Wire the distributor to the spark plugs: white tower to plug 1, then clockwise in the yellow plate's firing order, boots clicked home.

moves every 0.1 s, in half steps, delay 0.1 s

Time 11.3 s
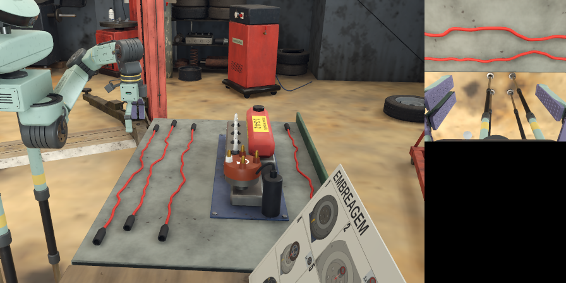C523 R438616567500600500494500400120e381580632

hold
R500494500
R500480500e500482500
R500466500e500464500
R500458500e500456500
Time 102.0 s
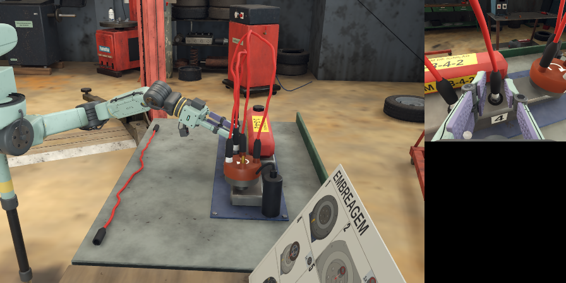C523 R512608534588537471468500405030e391619602

R426486474508516506500
R427500450514524510500
R432514434517530513508e488466508
R434520423519532513500e503464501
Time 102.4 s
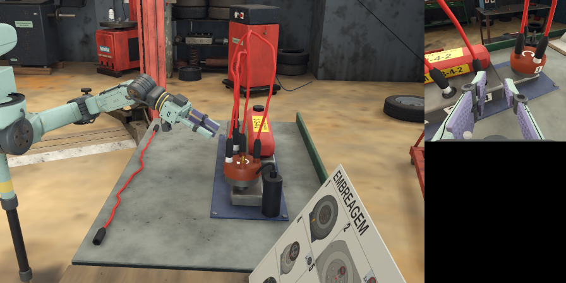C523 R496608525580546462454506411030e385613605

R439522423519532513500e510468499
R440524421518534515500e520468496
R440522421518534515500
R440520421519532513500
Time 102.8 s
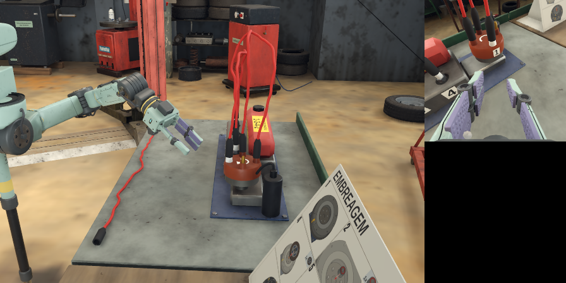C523 R483612509565559451434512426038e389606604

R440518421519532513500
R440514421517532513500e545460477
R440512421517532513500
R439510419519532513500
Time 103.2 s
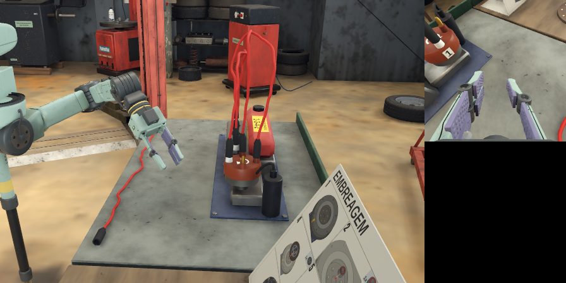C523 R470615492547571447418514445038e398598599

R439506419519532513500
R440500421517532513500e561454450
R440498421517532513500
R438498421517532513500
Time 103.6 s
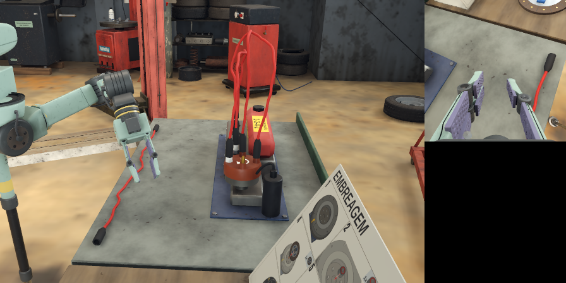C523 R457616475528581449406512467038e411589589

R438498420519532513500
R440502421519532513500e564460420
R441508425517530513500e557466418
R446518433515528512500e551480420
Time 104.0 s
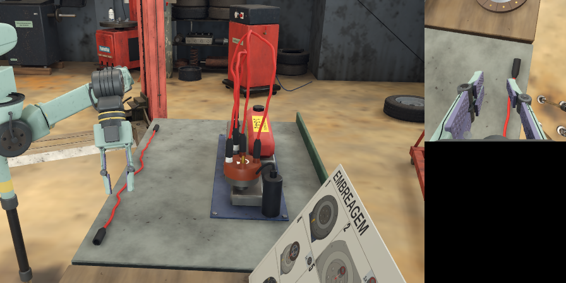C523 R444617458509590456401505491038e425581572

R456530445514526510500e543494433
R472538465509518508500
R488538483505508503500
R496524493
